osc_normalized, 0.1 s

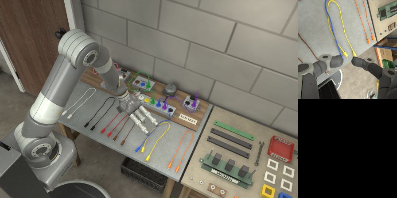R 482 -223 169, 3 -52 -85, -42 -78 46, 17, tips 0 -21 158, 30 125 157, 0 19 160, -30 117 164. Base. Camera -219 -559 1289, 59 25 -77, 46 -89 6

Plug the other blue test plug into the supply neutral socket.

[-0.121, -0.032, -0.082, 0.089, 0.064, 0.088, 0.78, 0.000, 0.000, 0.000, 0.000, 0.000, 0.000, 0.000, 0.000, 0.000, 0.000, 0.000, 0.000, 0.000, 0.000, 0.000]
